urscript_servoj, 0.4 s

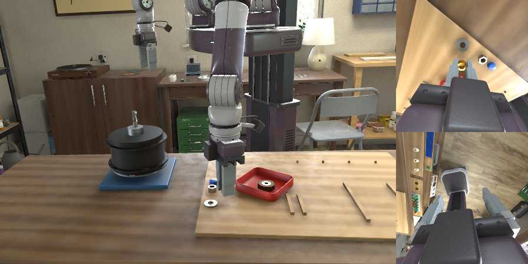R joints -9 10 32 124 0 14 9, 317 -148 247, 0 0 -100, 0 -100 0, 94. L joints 45 60 38 56 1 25 -54, 372 500 42, 0 0 -100, -14 -99 0, 19. Torso joints 870. Base. Camera 726 1093 412, -41 -85 -32, -89 45 -4
servoj([-0.1540, 0.1706, 0.5617, 2.1621, 0.0004, 0.2480, 0.1536]) # right
rq_move(0) # right
servoj([0.7868, 1.0503, 0.6630, 0.9807, 0.0128, 0.4449, -0.9423]) # left
rq_move(202) # left
set_torso([0.870])
set_base([0.000, 0.000, 0.0000])

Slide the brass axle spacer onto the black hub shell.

servoj([0.6898, 0.7616, 0.7079, 1.1840, 0.0115, 0.4881, -0.8444]) # left
rq_move(255) # left
